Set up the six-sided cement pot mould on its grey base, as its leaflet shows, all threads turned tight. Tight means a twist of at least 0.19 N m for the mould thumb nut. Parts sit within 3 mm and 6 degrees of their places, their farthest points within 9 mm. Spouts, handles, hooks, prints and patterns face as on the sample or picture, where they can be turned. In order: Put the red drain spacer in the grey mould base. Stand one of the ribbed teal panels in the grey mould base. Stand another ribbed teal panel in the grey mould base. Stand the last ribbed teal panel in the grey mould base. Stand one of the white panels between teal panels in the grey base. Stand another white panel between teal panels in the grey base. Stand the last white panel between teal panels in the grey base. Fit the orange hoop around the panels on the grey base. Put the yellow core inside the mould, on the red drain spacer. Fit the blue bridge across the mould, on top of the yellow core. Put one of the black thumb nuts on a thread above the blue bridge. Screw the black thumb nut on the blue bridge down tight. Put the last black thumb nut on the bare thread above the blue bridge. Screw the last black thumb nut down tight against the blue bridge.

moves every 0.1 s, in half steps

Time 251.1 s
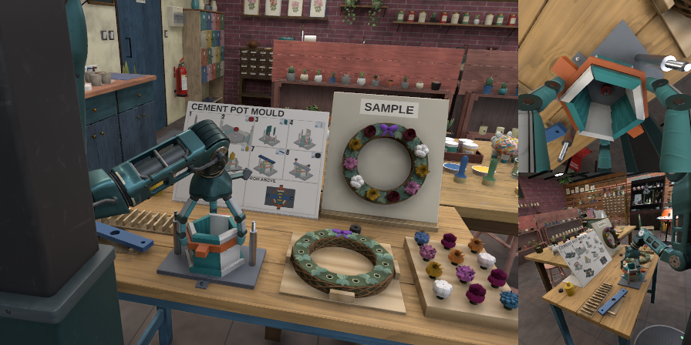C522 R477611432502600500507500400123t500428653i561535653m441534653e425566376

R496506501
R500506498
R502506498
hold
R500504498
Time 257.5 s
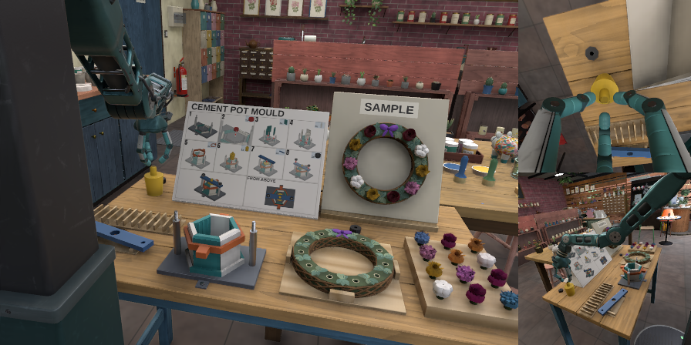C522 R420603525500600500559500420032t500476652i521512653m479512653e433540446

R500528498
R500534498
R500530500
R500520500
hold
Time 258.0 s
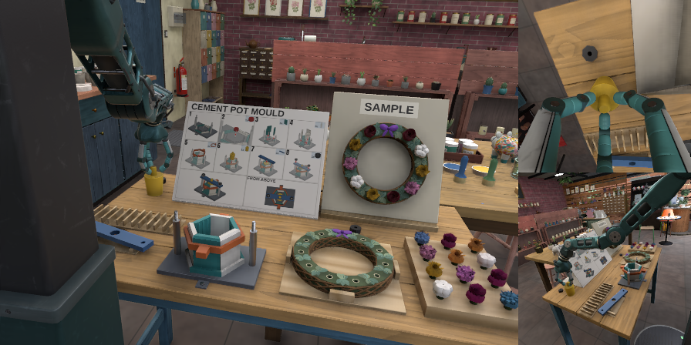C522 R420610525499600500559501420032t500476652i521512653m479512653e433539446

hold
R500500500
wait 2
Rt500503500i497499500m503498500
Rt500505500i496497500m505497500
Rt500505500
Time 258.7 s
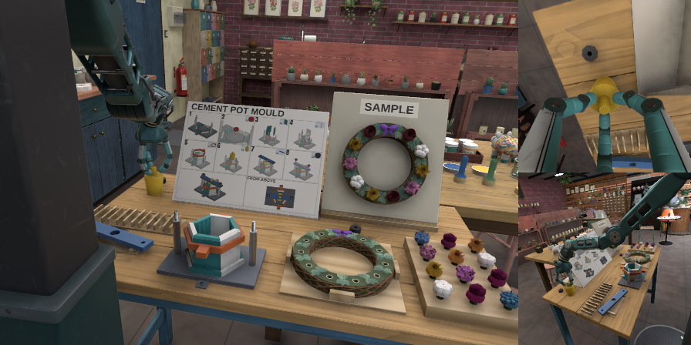C522 R420610525499600501559501420028t500478652i519511653m481511653e433539446

Rt500505500i495497500m505497500
Rt500505500i495497500m505497500
Rt500505500i495497500m505497500
Rt500500499i495497500m501500499
Rt500504498i496497498m506497497
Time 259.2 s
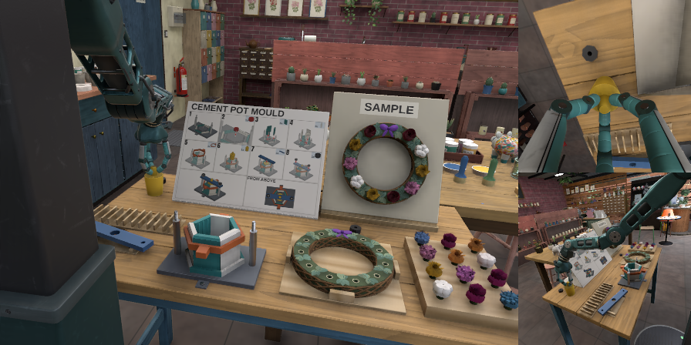C522 R420610525499600501559501420017t500483653i514508654m485509654e433539446

Rt500509496i490494494m512493494
Rt500511496i489493493m514492493
hold
R500492500
R500486500
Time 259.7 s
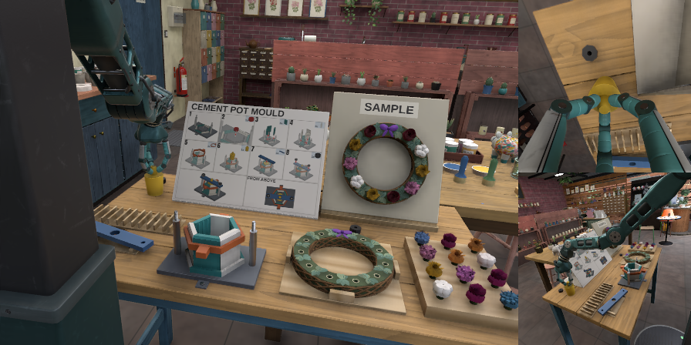C522 R420610525499600501560501420015t500484653i513508653m486508653e433540446

R500484502
R500486500
Rt500510495i488493493m513492493
Rt500511494i487492491m515491491
Rt500513493i485491490m516490490
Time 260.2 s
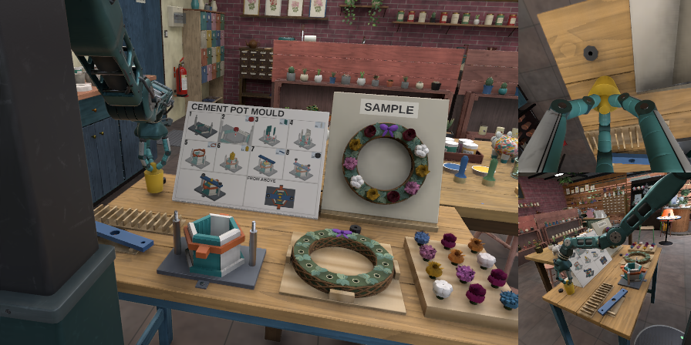C522 R420608525499600501559501420015t500484652i513508652m486508653e433540445

R500498500m517489490
R500496500
R500488500e500490500
R500474500e500474500
R500456500e500460500
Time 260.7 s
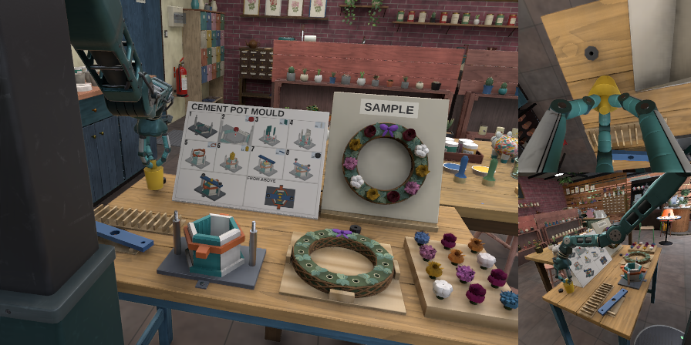C522 R420604525499600501559501420015t500484652i513508652m486508653e433538445

R500446500e500456498
R502444498e500458498
R500452498e500456500
R500458500e500454502
R500468500e498454502
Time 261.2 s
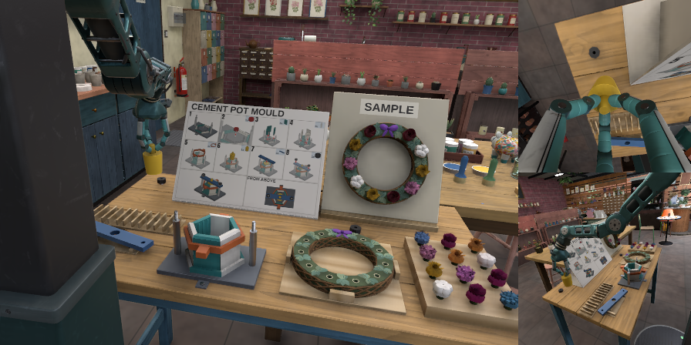C522 R420592525499600501560501420015t500484652i513508652m486508653e433526445

R500482500e500470502
hold
hold
hold
hold
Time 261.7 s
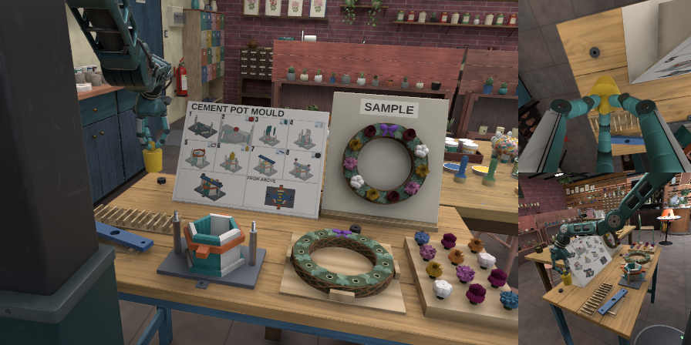C522 R420590525499600501559501420015t500484652i513508652m486508653e433523445

R502484498
R503468495500502500500
R514446480500506500500
R526434459500510500500
R542442431500518500500
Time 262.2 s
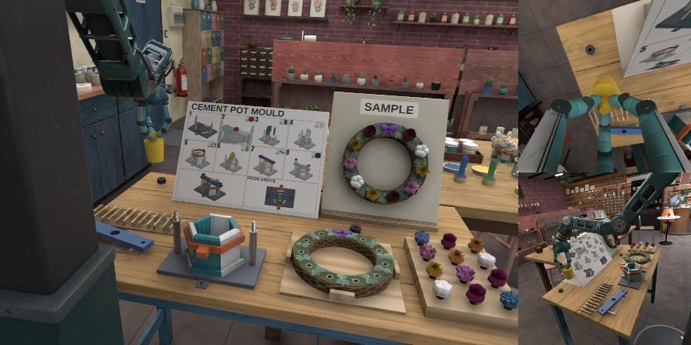C522 R424579520499600501555501417015t500484652i513508652m486508653e434528440

R554460410498524500500
R563480396498526500500
R568490391498528498500
R569498388498530498500
R569500388498530498500i485491491m517489490
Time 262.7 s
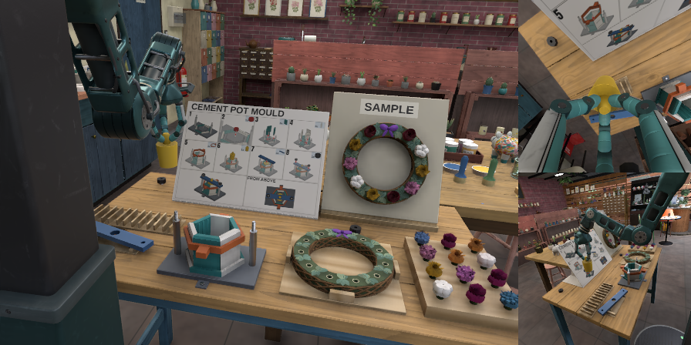C522 R439575495500600501536501407015t500484652i513508652m486508653e438542417

R569502388498528500500m517489490
R569502388498528500500m517489490
R567500389498530500500m517489490
R569500388498530498500m517489490
R569500388498528498500m517489490
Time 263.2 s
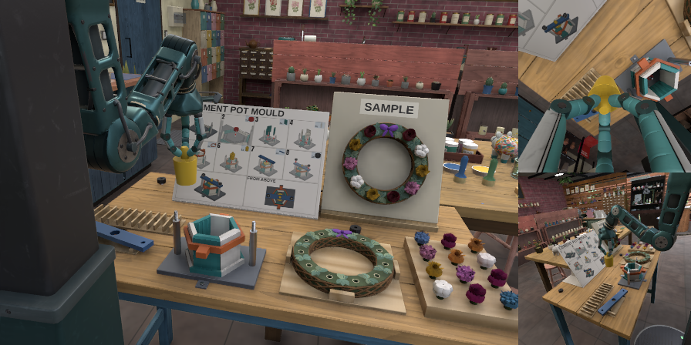C522 R456575467499600501510501401015t500484652i513508652m486508653e438548394

R569502388498528498500m517489490
R567502389498530498500m516489490
R566506393498528498500m516489490
R559524405498524498500m516489490
R549544424498520500500m517489490
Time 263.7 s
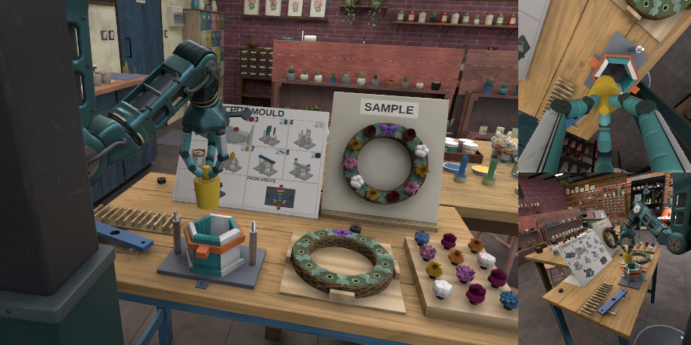C522 R474578437500600501484501401015t500484652i513508652m486508653e430549378

R532562450500514500500m516489490
R519570473500508498500m516489490
R508568488m516489490
R502556498m516489490
R500540500m516489490
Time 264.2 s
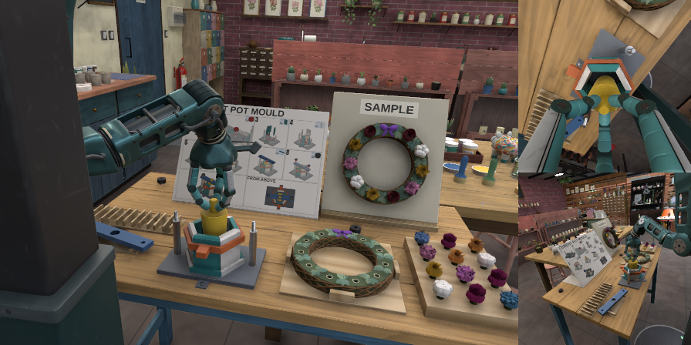C522 R478594432500600501479501402015t500484652i513508652m486508653e423548374

R500524500m516489490
R500510500m516488490
Rm516488490
Rm516488490
Rm516488490
Rm516488490
Rm516488490
Rm516488490
Rm516488490
Rm516488490
R500502500503500503500m516488490
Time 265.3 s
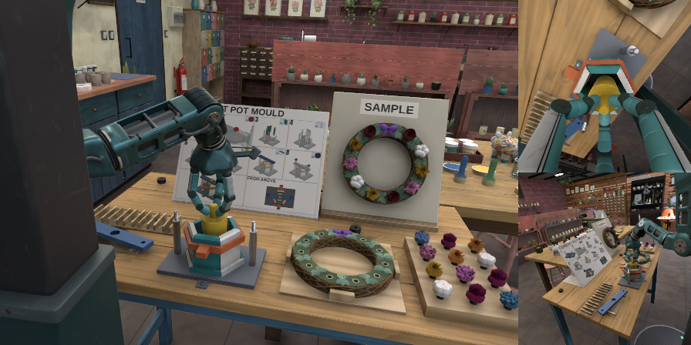C522 R478596432500600501479501402015t500484652i513508652m486508653e423548374

R500504500503500505500m516488490
R500506500m516488490
R500508500m516488490
R500510500m516488490
R500512500m516488490
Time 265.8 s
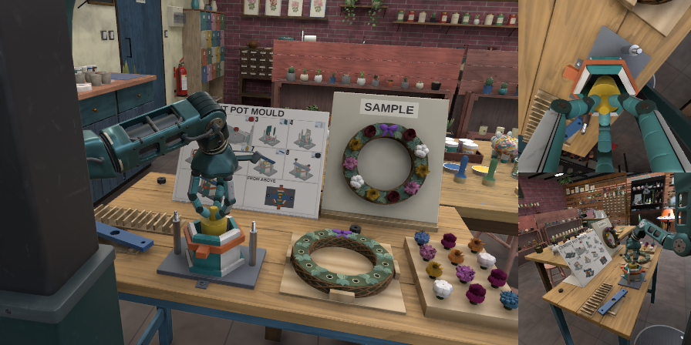C522 R478598432498600502479502402015t500484652i513508652m486508653e423548374

R500512500m516488490
R498510500m516488490
R500510500m516488490
R500510498m516488490
R500510498m516488490
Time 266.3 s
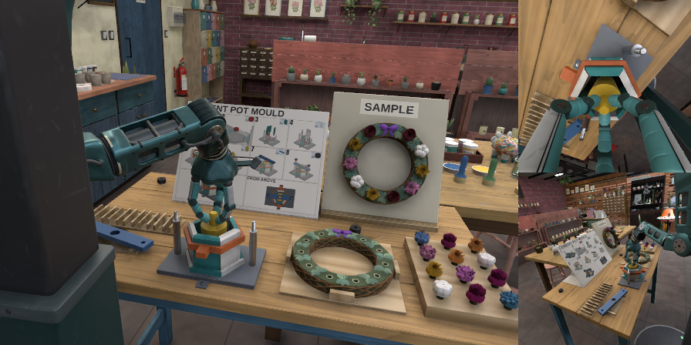C522 R478601432498600502479502402015t500484652i513508652m486508653e422548374

R500510500m516488490
Rm516488490
Rm516488490
Rm516488490
Rm516488490
R500500500m516488490
Rm516488490
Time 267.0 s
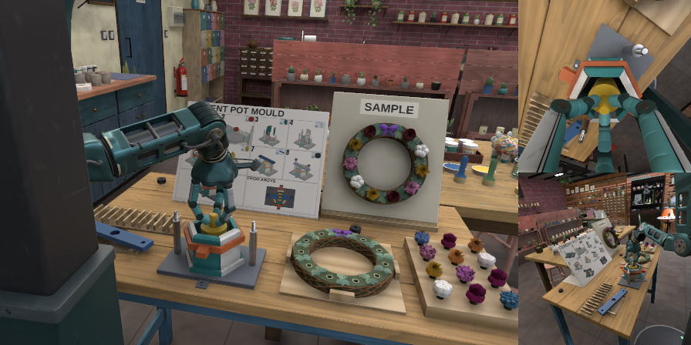C522 R478602432498600502479502402015t500484652i513508652m486508653e422548374

Rm516488490
Rm516488490
Rm516488490
Rm516488490
Rm516488490
Rm516488490
Rt500512494i486491492m515488490
Rt500506498i493496497m508494496
R500502500t500499500i500500501m500500501
R498504500i501500500m499500500
Rt500499499i501501499m499501499
Rt500498499i502501499m498501499
Rt500497500i503502500m497502500
R500500500t500490500i509505500m492505500
